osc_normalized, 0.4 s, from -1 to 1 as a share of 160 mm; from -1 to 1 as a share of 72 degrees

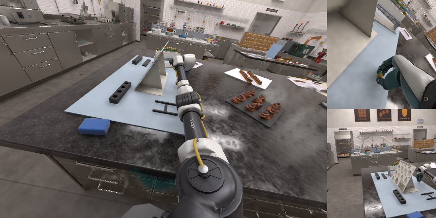R 393 -836 41, 0 0 -100, 42 -91 0, 7, tips 16 36 124, 24 58 125, 6 59 125, -10 40 60, -21 40 55. Base. Head -58 34. Camera 123 -82 408, 33 -70 -63, -84 -53 14

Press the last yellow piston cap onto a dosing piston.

[-0.072, 0.131, 0.489, 0.000, 0.000, 0.000, 1.00, 0.000, 0.000, 0.000, 0.000, 0.000, 0.000, 0.000, 0.000, 0.000, 0.000, 0.003, -0.008, -0.002, 0.008, -0.015, 0.000, 0.000, 0.000, 0.000, 0.000]
